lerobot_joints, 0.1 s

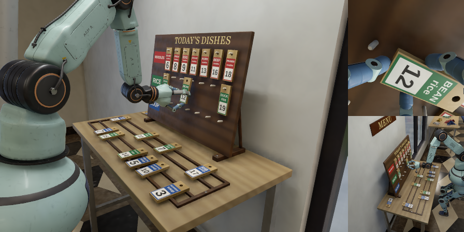R joints -28 34 126 30 -69 -9, 554 183 963, 98 0 -21, 21 0 98, 48, tips 0 -29 145, 29 17 146, -29 17 146. Torso joints 253. Base. Camera -85 -668 1201, 54 79 -29, 82 -57 1
{"j1.pos": -27.7, "j2.pos": 34.3, "j3.pos": 126.1, "j4.pos": 29.8, "j5.pos": -69.4, "j6.pos": -9.4, "grip.pos": 34, "thumb_x.pos": 0.0, "thumb_y.pos": -28.8, "thumb_z.pos": 145.5, "index_x.pos": 29.1, "index_y.pos": 17.1, "index_z.pos": 146.1, "middle_x.pos": -29.0, "middle_y.pos": 17.0, "middle_z.pos": 146.2, "t1.pos": 252.8, "forward.pos": 0.0, "left.pos": 0.0, "turn_left.pos": 0.0}

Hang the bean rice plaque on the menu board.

{"j1.pos": -26.8, "j2.pos": 35.3, "j3.pos": 123.9, "j4.pos": 28.9, "j5.pos": -68.2, "j6.pos": -9.6, "grip.pos": 24, "thumb_x.pos": 0.0, "thumb_y.pos": -19.3, "thumb_z.pos": 141.9, "index_x.pos": 7.9, "index_y.pos": 9.6, "index_z.pos": 138.9, "middle_x.pos": -7.3, "middle_y.pos": 9.3, "middle_z.pos": 138.2, "t1.pos": 252.8, "forward.pos": 0.0, "left.pos": 0.0, "turn_left.pos": 0.0}
